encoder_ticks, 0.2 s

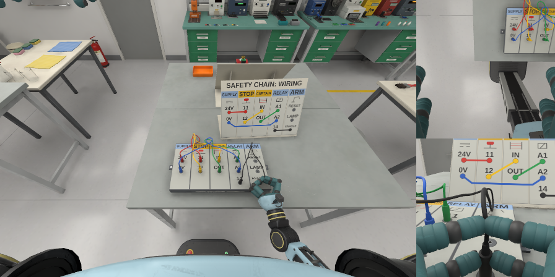R joints -37 26 -18 102 42 35 62, 388 -220 928, 99 13 0, 13 -99 2, 0, tips 19 -6 108, 19 5 107, -19 11 108, -19 -11 108. L joints 153 24 -138 53 -39 115 -74, 467 272 1468, 0 0 -100, 0 -100 0, 112, tips 19 66 131, 19 -66 131, -19 -66 131, -19 66 131. Torso joints 834. Base. Head 0 53. Camera 124 1 1526, 61 0 -80, 0 -100 0
1632,2348,1842,3211,2530,2448,2748,0,19,-6,108,19,5,107,-19,11,108,-19,-11,108,3790,2317,481,2653,1608,3351,1208,112,19,66,131,19,-66,131,-19,-66,131,-19,66,131,834,0,0,2048,2049,2647

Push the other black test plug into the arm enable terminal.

1644,2347,1832,3189,2525,2459,2756,0,19,2,101,19,-7,97,-19,-4,97,-19,3,97,3787,2314,482,2646,1608,3354,1206,112,19,66,131,19,-66,131,-19,-66,131,-19,66,131,833,0,0,2048,2049,2647
